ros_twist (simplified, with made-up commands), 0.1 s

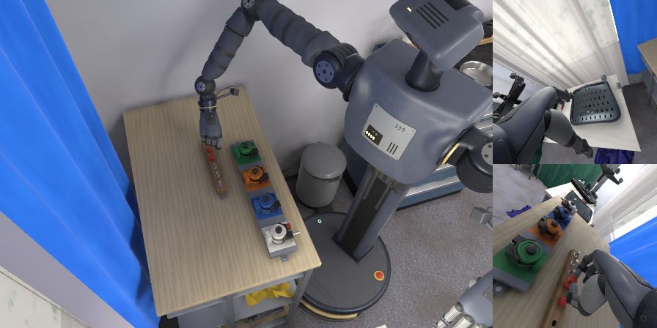R 326 -489 90, 9 1 -100, 46 89 5, 4, tips 18 32 107, 18 60 108, 6 44 63, -10 41 57, -22 41 51. L 380 359 429, 0 0 -100, -100 0 0, 96, tips 15 12 123, 21 -106 124, 4 -106 125, -13 -107 122, -28 -104 102. Base. Camera 809 235 1199, -38 -43 -82, -75 66 0

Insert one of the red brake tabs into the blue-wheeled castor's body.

right_twist: {linear: {x: -0.008, y: 0.232, z: 0.023}, angular: {x: -0.56, y: -0.39, z: -0.13}}
right_gripper: {position: 0.000}
right_thumb: {thumb_x: 0.000, thumb_y: 0.000, thumb_z: 0.000}
right_index: {index_x: 0.000, index_y: 0.000, index_z: 0.000}
right_middle: {middle_x: 0.000, middle_y: 0.000, middle_z: 0.000}
right_ring: {ring_x: 0.000, ring_y: 0.000, ring_z: 0.000}
right_little: {little_x: 0.000, little_y: 0.000, little_z: 0.000}
left_twist: {linear: {x: 0.000, y: 0.000, z: 0.000}, angular: {x: 0.00, y: 0.00, z: 0.00}}
left_gripper: {position: 0.096}
left_thumb: {thumb_x: 0.000, thumb_y: 0.000, thumb_z: 0.000}
left_index: {index_x: 0.000, index_y: 0.000, index_z: 0.000}
left_middle: {middle_x: 0.000, middle_y: 0.000, middle_z: 0.000}
left_ring: {ring_x: 0.000, ring_y: 0.000, ring_z: 0.000}
left_little: {little_x: 0.000, little_y: 0.000, little_z: 0.000}
cmd_vel: {linear: {x: 0.000, y: 0.000}, angular: {z: 0.00}}
